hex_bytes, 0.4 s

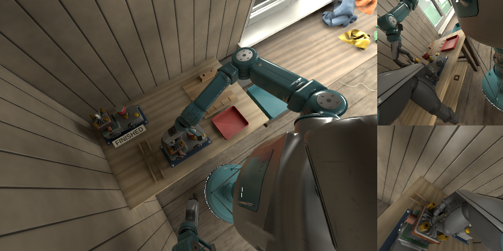R -92 791 213, 2 100 0, -93 2 -36, 12, tips 9 33 123, 23 57 124, 7 63 124. L -4 819 -69, 0 100 0, -5 0 -100, 64, tips 15 7 124, 15 -100 125, 7 -44 75. Base. Camera 993, -3 94 35, 100 3 0

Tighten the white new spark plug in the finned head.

8257FD7E67F780A7DEFFF81B80380B80080080080080080080080080080080080053A800800800800800800800800800800800800
